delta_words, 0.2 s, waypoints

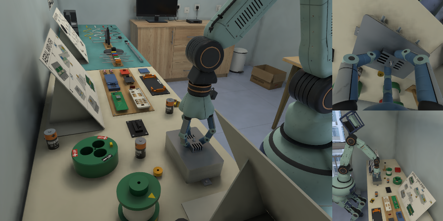R 101 397 509, 0 100 -4, 35 -4 -93, 36, tips 0 -26 145, 22 13 146, -22 13 146. Base. Camera 1287, 3 51 86, 100 -6 0

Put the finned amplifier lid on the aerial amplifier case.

R down 1 tipaway 0 close 15t500503499i488497496m511497496 B500500500
